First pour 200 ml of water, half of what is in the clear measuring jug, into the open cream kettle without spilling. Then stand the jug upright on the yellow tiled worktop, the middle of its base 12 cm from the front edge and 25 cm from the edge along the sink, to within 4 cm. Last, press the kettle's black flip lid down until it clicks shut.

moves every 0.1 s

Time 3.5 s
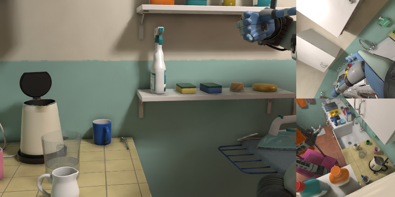C511 R558491409512489401402514487080t513490603i518589604m503590605r489590602l476588586e672543462

hold
Rt506503501i500503499m500501500
Rt531522501i501508497m500508499r500503499
Rt549548489i503521488m500521494r499511496l498504498
Rt543570472i504527481m500528489r497524487l495508494
Rt511576460i504523481m500526486r496526483l492513488
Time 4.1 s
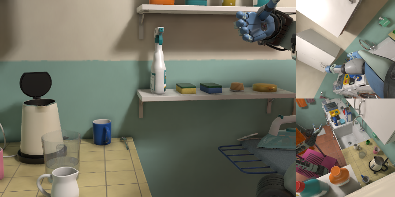C511 R558491409512489401402514487072t552518601i519602598m503604603r489597600l476589585e672543462

Rt490555468i502514486m500519486l492512488
Rt483530482i501504496m500508493r499507493l495507493
Ri500499500m501502498
Ri499484510m501490507r500496503l499500499
Rt501498502i498464511m501470512r501481511l501493504
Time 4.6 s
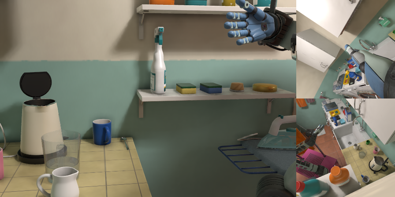C511 R558491409512489401402514487021t550586563i522614588m504624590r486618585l468599577e672543462

Rt501497503i498456503m500455507r502464510l503477507
Rt502497502i498466495m500460499r503460503l505464502
Rt503497501m500473493r502467495l504469496
Ri500494496r501483495
Rt502498501
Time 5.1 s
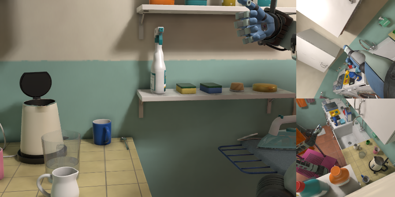C511 R558491409512489401402514487000t553582566i519568589m504572594r489569591l473561579e672543462

Rt502498502r500497498l501497498
Rt503490506
hold
Rt511484507
Rt523470506
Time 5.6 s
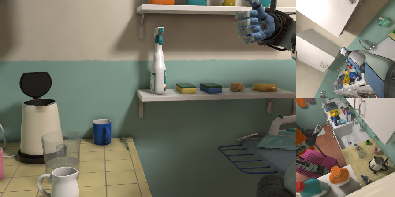C511 R558491409512489401402514487000t558571572i520567588m504570593r489566589l474558577e672543462

Rt523469505
Rt516469503
Rt507472503
Rt501476505
Rt501480502
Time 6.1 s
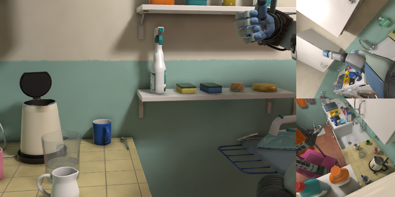C511 R558491409512489401402514487028t581528580i520567588m504570593r489566589l474558577e672543462

Rt498479502
Rt494476503
Rt493477502
Rt493483503
R499499500t491490505
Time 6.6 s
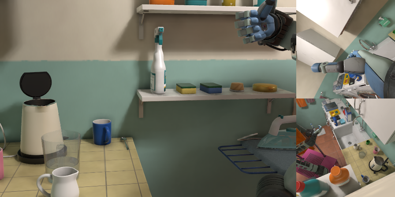C511 R558491409512489401402514487060t574496584i520567588m504570593r489566589l474558577e672543462

R495497503500501502500t490494506
R488494508500503505500t487497508e495494507
R480491513500506508500t486497508e492490514
R472489519500508510500t485498507e487487517
R462488525501511512500t485498506e482484519
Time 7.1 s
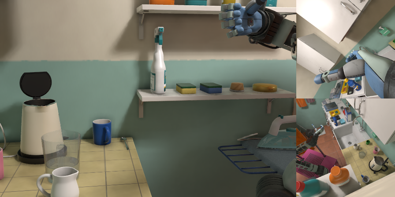C511 R549488415505490401400502495067t555489595i520567588m504570593r489566589l474558577e667539467

R454490528502514513500t486499505e478482522
R444492533504518514500t484499505e472481525
R436497536507520514500t483500504e467480526
R429503538510522513500t483500503e462480525
R424512538513524510500t483501502e458481524
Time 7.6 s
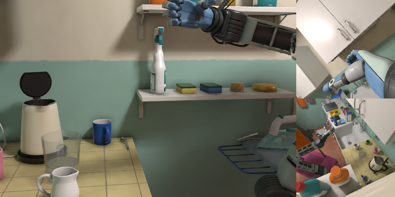C511 R515486434473499404407475526068t530488602i520567588m504570593r489566589l474558577e650528481

R421520538516526508500t483501501e454483522
R420530538520527505500e451485519
R421539536524527501500e449488515
R425547533527526498500e447490511
R431552530529524495500t499500500e447493508
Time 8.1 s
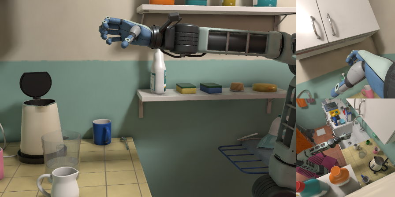C511 R470505455432531434429452551067t513489603i520567588m504570593r489566589l474558577e623520490

R440555526530521492500e448496504
R446558523531520489500
R457556519530517488500
R465553516529514487500
R474547513526512487500
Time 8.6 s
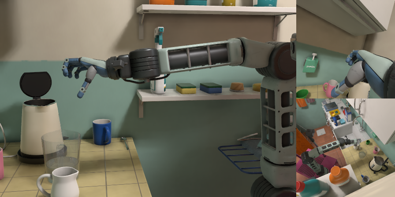C511 R442538469428569488434438542067t513489603i520567588m504570593r489566589l474558577e596520490

R481539510523510488500
R486532507519507490500e474504491
R492524505514505492500
R496516502510504494500
R498509503506503496500
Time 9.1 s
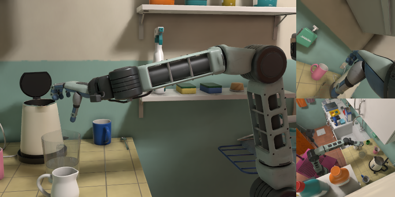C511 R436555475442579521427438530067t513489603i520567588m504570593r489566589l474558577e583522486

hold
hold
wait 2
R501498499
R502497499
hold
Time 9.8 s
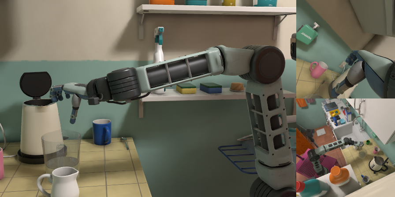C511 R436555475443579523427439530067t513489603i520567588m504570593r489566589l474558577e583522486

hold
R500499499
R496501498
R489503497
R476507495
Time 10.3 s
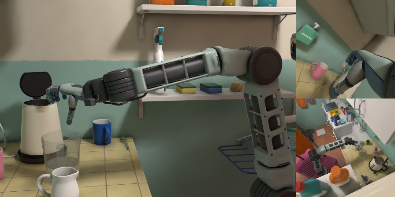C511 R433556474443579523427439530067t513489603i520567588m504570593r489566589l474558577e580523485

R464512492
R462516492
R467518493
R482522496
R495527498
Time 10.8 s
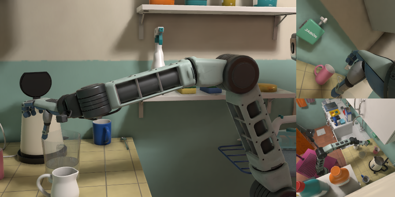C511 R416567471443579523427439530067t513489603i520567588m504570593r489566589l474558577e563529481

R504526500
R509522501
R517513503
R524506505
R530501508
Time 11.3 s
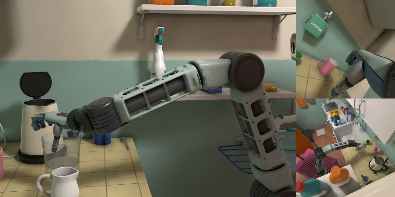C511 R424576472443579523427439530066t513490603i520567588m504570593r489566589l474558577e567527482

R533499510
R534498514t498499500
R532499517t497499499
R530499522t496498499
R527499525t495500499
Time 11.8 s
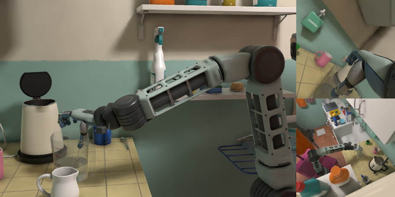C511 R440576481443579523427438530068t513488603i520567588m504570593r489566589l474558577e583522486

R523499528t495504501
R519499529t497508501
R515496523t499507501
R513491515t502506501
R513485500t504504502
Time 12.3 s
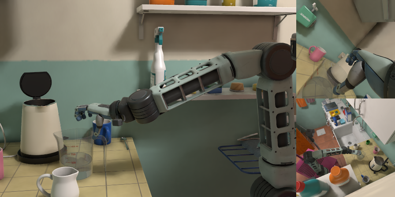C511 R449574493443579523427439530061t511495604i520567588m504570593r489566589l474558577e594520490

R514481488500500501500t506504502
R514483487497501503500t503497500
R513489492494503506500t500494499
R513495497490504509500t497493498
R514500500488505511500
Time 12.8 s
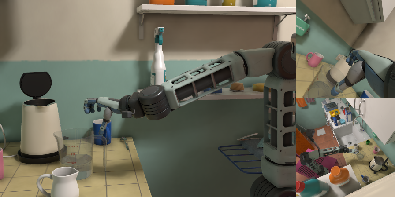C511 R456568489436575517436435541065t513491604i520567588m504570593r489566589l474558577e602519491

R514501502487506512500
R513502502487506512500
R513502502487506513500
R513501502487506512500
R513501502487506512500
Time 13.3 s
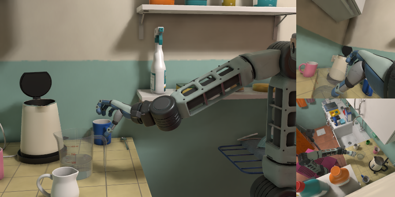C511 R463568490421561508457436563066t512490603i520567588m504570593r489566589l474558577e607519492

R513502503487506512500
R513503502487506512500
R513502502487506513500
R513504502487506513500
R513506501487506512500
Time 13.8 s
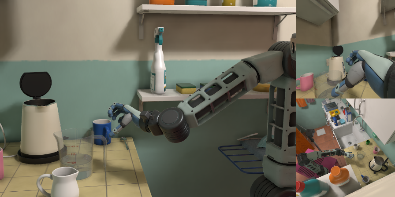C511 R469570491409542504479447582066t512490603i520567588m504570593r489566589l474558577e609519492

R512508501487506512500
R512510501487506512500
R512510502487506512500
R512509502487506512500
R512510501487506512500
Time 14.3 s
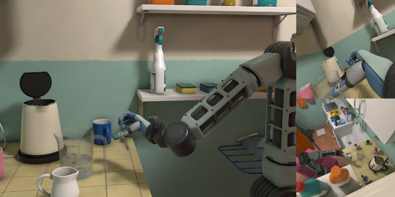C511 R475575493403522507499467594066t512490603i520567588m504570593r489566589l474558577e606519491

R512510501487506512500
R512510501487506512500
R512510501487507512500
R512509501488506512500
R511508501489505511500
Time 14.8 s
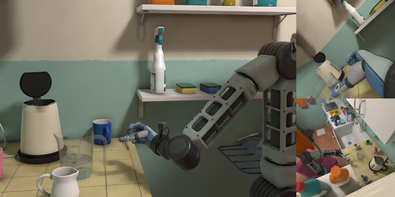C511 R482580494401502515515492599066t512490603i520567588m504570593r489566589l474558577e601519489

R508505500491504508500
R505503500495503505500
R502501500498501502500
hold
hold
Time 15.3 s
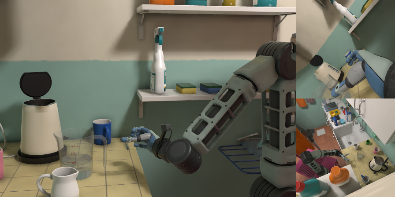C511 R483581494402497518518500598066t512490603i520567588m504570593r489566589l474558577e600520489

R496502501500499501500
R490506502500498502500
R482511503501497504500
R475515504501495506500
R473515504501495506500e465506491
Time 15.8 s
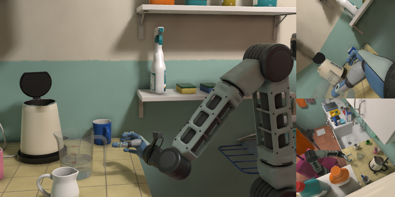C511 R474587496401490512512500599066t512490603i520567588m504570593r489566589l474558577e589521487

R474513504501496505500
R477506502501497503500
R479500503500499502500
R481497501
R481498500500500501500
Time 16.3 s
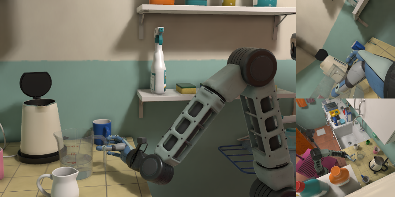C511 R461589497402485509509500600066t512490603i520567588m504570593r489566589l474558577e576524484

R484497498
R488497495
R493497491
R497499489
R499499491
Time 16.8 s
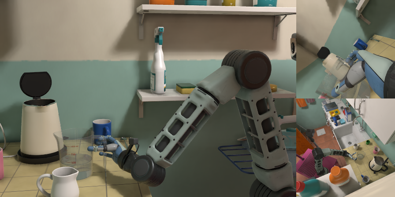C511 R456588493402485509509500600066t512490603i520567588m504570593r489566589l474558577e571525482

R500499494
hold
R501499499
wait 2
Ri500494503m499494503r499494503l496495502
Rl498492497
Ri500490496m500489496r500489496l499492496
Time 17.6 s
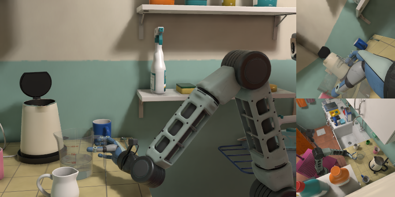C511 R456588492402485509509500600062t512490603i520563590m503566596r488562591l471553577e571526482

Ri500490496m501488495r501489495l502493496
Ri500490495m501489495r501489495l502494495
Ri499491494m500490494r501491494l502495495
Ri499492494m500491493r501491493l501496496
Ri499492493m500491493r501492493
